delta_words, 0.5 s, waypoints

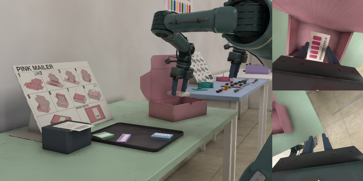R 496 144 1577, -15 98 15, 71 0 70, 30. L 200 211 1449, -14 98 15, 75 1 66, 56. Base. Camera 326, 0 14 99, 100 1 0

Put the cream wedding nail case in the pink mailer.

R right 0 L right 35 down 2 away 34 tipaway 1 close 4 B500500500
